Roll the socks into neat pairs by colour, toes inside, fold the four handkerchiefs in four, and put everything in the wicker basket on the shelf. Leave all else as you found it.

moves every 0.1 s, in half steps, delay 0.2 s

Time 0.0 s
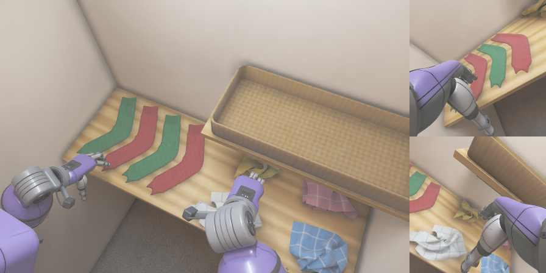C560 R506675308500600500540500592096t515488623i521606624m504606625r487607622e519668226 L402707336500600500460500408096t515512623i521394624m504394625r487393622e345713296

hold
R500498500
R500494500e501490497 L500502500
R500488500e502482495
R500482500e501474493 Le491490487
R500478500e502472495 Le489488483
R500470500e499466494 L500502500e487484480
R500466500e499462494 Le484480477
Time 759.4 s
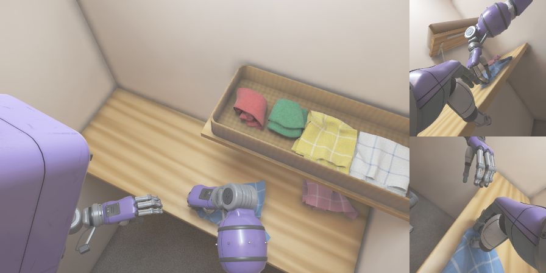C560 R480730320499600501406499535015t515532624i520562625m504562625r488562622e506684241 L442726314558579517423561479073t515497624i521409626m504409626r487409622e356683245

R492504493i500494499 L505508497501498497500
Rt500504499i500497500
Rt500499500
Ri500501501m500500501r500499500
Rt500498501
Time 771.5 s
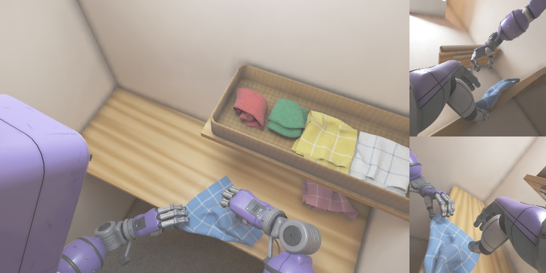C560 R503703312472593525430463561033t515523624i521571625m504571625r487571622e513683220 L465731311588542523459591489055t515489624i521418625m504418625r487417622e379691251

L507518508t500502500i500498500m500498500r500498500
L507518508t500506500i500494500m500494500r500495500
L509518508t500502500i500498500m500498500r500499500
L515518510t500507500i500493500m500493500r500494500
L522516511
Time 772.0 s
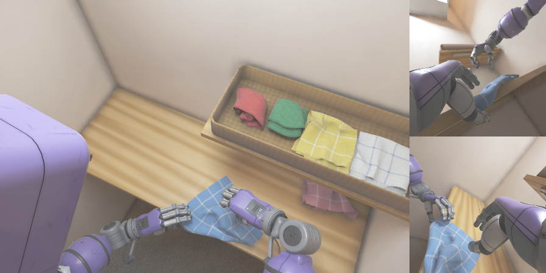C560 R503703312472593525430463561033t515523624i521571625m504571625r487571622e513683220 L466735312588541523460591490066t515494624i521413625m504413625r487412622e382692255

L519512510500500500500m500496500
L517504509
L514500508
L513498507t500499500i500501500
L508496502
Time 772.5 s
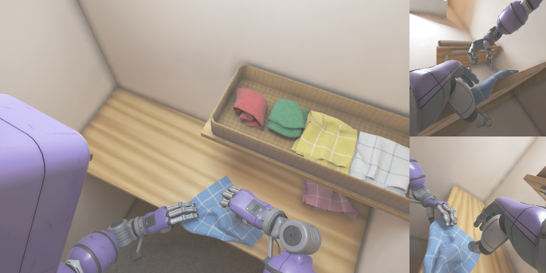C560 R503703312472593525430463561033t515523624i521571625m504571625r487571622e513683220 L471738315588541523461591490077t515499624i521407625m504407625r487407622e388693260

L503492501m500501500
L500490500
L498490501
hold
hold
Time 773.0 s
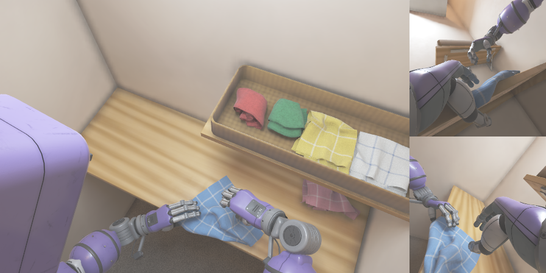C560 R503703312472593525430463561033t515523624i521571625m504571625r487571622e513683220 L472736316588541523460591490075t515498624i521408625m504408625r487407622e388693259

hold
L499494498t500499500i500501500m500501500r500501500
L498488497t500498500i500502500m500502500r500502500
L496490493t500494500i500503500r500506500
L494494490t500497500m500502500r500501500
L493498488t500495500i500503500m500502500r500505500
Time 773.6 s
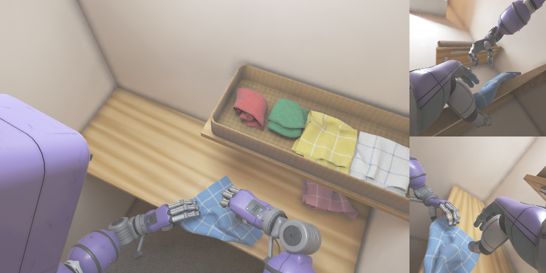C560 R503703312472593525430463561033t515523624i521571625m504571625r487571622e513683220 L472735315588541523460591490074t515498624i521409625m504409625r487408622e387692258

L493496488t500491500i500506500m500504500r500505500
L492496491t500498500i500501500m500501500r500503500e484500493
L492494491t500501500i500501500m500502500r500499500
L494492490t500504500i500499500
L495492491t500501500i500501500m500502500r500500499
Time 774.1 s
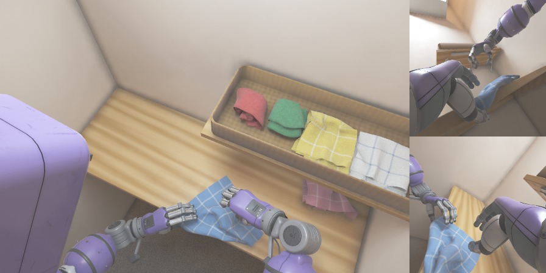C560 R503703312472593525430463561033t515523624i521571625m504571625r487571622e513683220 L470733313588541523460591490060t515489624i521415625m504413625r487415622e384692255

L494492494m500502500
L494490497t500498500i500503500m500503500r500502500
L495488498t500496500i500502500m500501500r500505500
L496490497t501490500i500505500m500502500r500506500
L495488498t500499500i500501500m500501500r500503500
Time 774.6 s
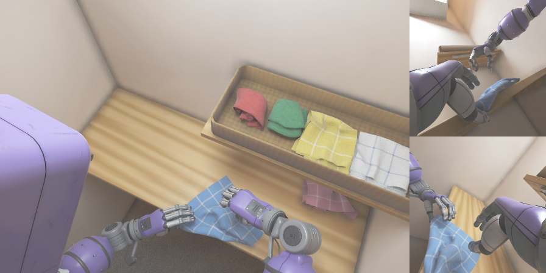C560 R503703312472593525430463561033t515523624i521571625m504571625r487571622e513683220 L468731311588541523460591490061t515491624i521415625m504415625r487415621e381692252

L495490498t500495500i500504500m500503500r500504500
L494488501t499500500i500502500m500502500r500501500
L496490500t500498500m500501500r500503500
L497492502t500490499i500506500m500503500r500503500
Lt500499500i500501500m500501500r500501500
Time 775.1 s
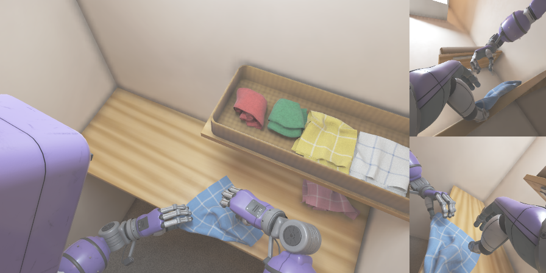C560 R503703312472593525430463561033t515523624i521571625m504571625r487571622e513683220 L467728310588541523460591490051t515485624i521420625m504418625r487421621e379691251

L500500500t500502500m500502500r500498500
Lm500501500
hold
hold
hold
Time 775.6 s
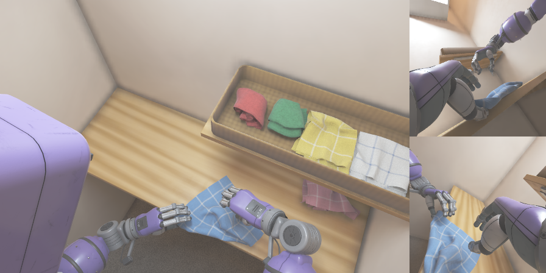C560 R503703312472593525430463561033t515523624i521571625m504571625r487571622e513683220 L467727311588541523460591490049t515484624i521421625m504420625r487421621e379691250

L498502501500498500500t500499500i500501500r500505500
L497504499499496503500t500494500i500503500m500501500r500506500
L496506497497494504500t500497500i500502500m500502500r500502500
L496506497499492503500t500495500i500505500m500508500r500504500
L497506499499492503500t500496500i500505500m500510500r500505500
L496506497499494503500t500493500i500507500m500506500r500505500
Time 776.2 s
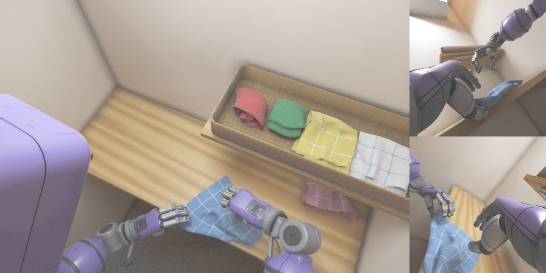C560 R503703312472593525430463561033t515523624i521571625m504571625r487571622e513683220 L466728310586543526459590488043t515482624i521424625m504423625r487424621e379691248

L496506497499496503500t500496500i500505500m500505500r500505500
L496506497499496503500t500494500i500505500m500505500r500505500
L496504497499496503500i500505500r500505500
L496504497499496503500t500494500i500505500m500505500r500505500
L496506497497496504500i500505500m500505500r500505500
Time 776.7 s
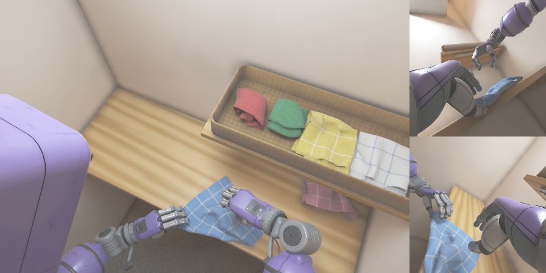C560 R503703312472593525430463561033t515523624i521571625m504571625r487571622e513683220 L465730310584545530458589485028t515475624i521432625m504433625r487432621e379690246

L496506497t500495500i500506500m500505500r500505500
L496504497499498503500t500496500i500506500m500505500r500505500
Lt500495500i500506500m500505500r500505500
L499502498499498503500t500495500i500505500m500505500r500504500
L499504498t500495500i500506500m500505500r500505500
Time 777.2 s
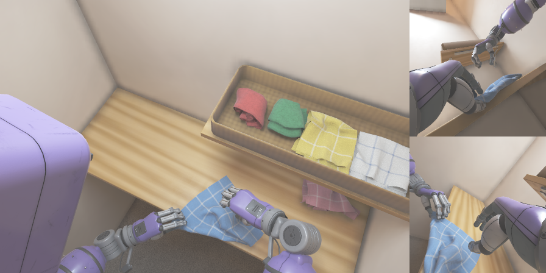C560 R503703312472593525430463561033t515523624i521571625m504571625r487571622e513683220 L464731309582547531456588483013t515468625i521440626m504440625r487440622e379690244

L499504498499498503500t500495500i500506500m500505500r500505500
L497502499t500495500i500506500m500505500r500505500
L499502498t500495500i500507499m500505500r500505500
Lt500495500i500506498m500506500r500505500
L500500500t500492499m500506499r500505500
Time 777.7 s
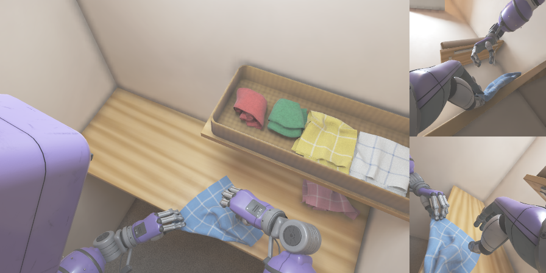C560 R503703312472593525430463561033t515523624i521571625m504571625r487571622e513683220 L464732309581549532455587482000t515462625i521447626m504447626r487447622e379690243

Lt500492497i499505498m500503498r500504500
Lt501484494i498510496m500504497
Lt502477491i498515495m501506496
Lt502476490i498515494m501507496
hold
hold
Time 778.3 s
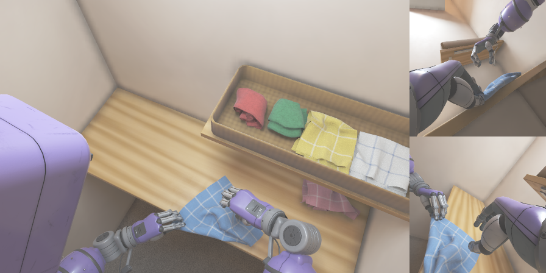C560 R503703312472593525430463561033t515523624i521571625m504571625r487571622e513683220 L464732309581549532455587482000t515459625i521449626m504449626r487452622e379689243

hold
hold
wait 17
L503486517498508508500
L504470532495516519500e437502556
L507460542493522525500e417498586
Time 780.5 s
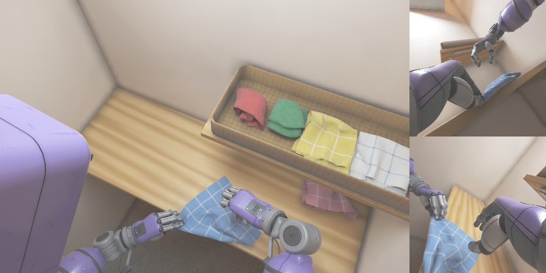C560 R503703312472593525430463561033t515523624i521571625m504571625r487571622e513683220 L464731310581551530453586483000t514460625i517451625m504450625r487453622e377690244

L508456543494520522500e424492602
L509460541494522522500t502479492i503511496m500504498e432486616
L506460540495520524500t502481493i503510496e439476624
L504458544495514519500t502479492i501511495e451468617
L502450549497506515500t501481493i498510496m500502499e462462611
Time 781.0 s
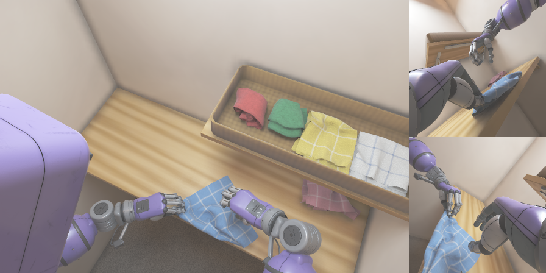C560 R503703312472593524430463561033t515523624i521571625m504571625r487571622e513683220 L466722319572568513433573489000t516461625i522451625m504453624r487453622e359687270

L503450551496504514500t500483494i499508497
L504448553498502513500t501487496i501506498m500501500
L504448553498502513500
L503450551498502513500m500501500
L504450553496502514500
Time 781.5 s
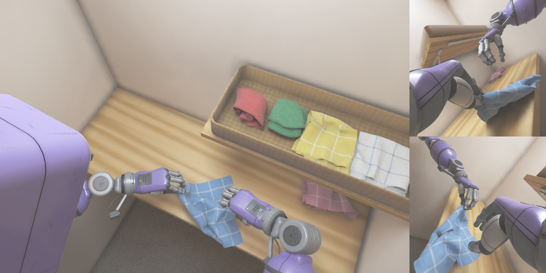C560 R503703312472593525430463561033t515523624i521571625m504571625r487571622e513683220 L466711331564576509424565490000t516460625i522450625m504452624r487453622e352678293

L503450551495500512500
L499440544497494511500
L495432535498488508500i498508497
L491426533498482508500
L490426535498480508500
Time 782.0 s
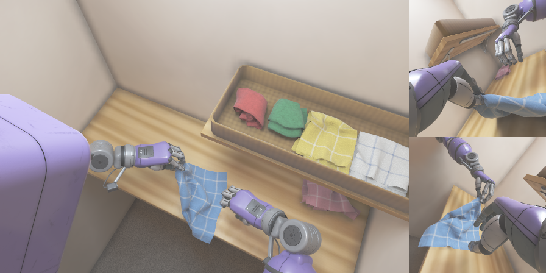C560 R503703312472593525430463561033t515523624i521571625m504571625r487571622e513683220 L466697343555583509418556488000t516460625i522450626m504452625r487453622e351665310

L490426535498478508500
L490426535497478506500
L490432524494478506500
L492440509490478506500
L490444503489476504500
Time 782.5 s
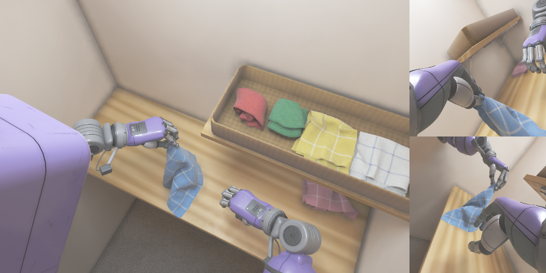C560 R503703312472593525430463561033t515523624i521571625m504571625r487571622e513683220 L463679352547587516418550472000t516460625i521450626m504452625r487453622e352663313

L489444504488474502500
L490448503488476502500
L490444503487476505500
L490444503487476505500
L490446503488476502500
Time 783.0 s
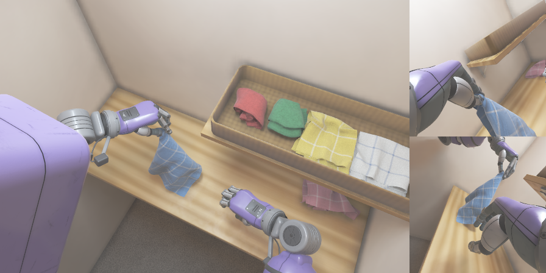C560 R503703312472593525430463561033t515523624i521571625m504571625r487571622e513683220 L460664353541590516425543450000t516460625i521450626m504452625r487453622e356663316

L496464500486476496500
L503480498484474488500
L507494496481474483500
L506494494481474483500
L506494494483474482500
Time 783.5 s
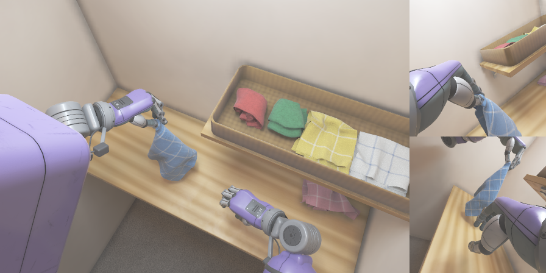C560 R503703312472593525430463561033t515523624i521571625m504571625r487571622e513683220 L460655353542590512442537428000t516460625i521450626m504452625r487453622e364664319

L506494494483472482500
L505494493481472483500
L506494494481472483500
L506494494484474484500
L506494494483474482500
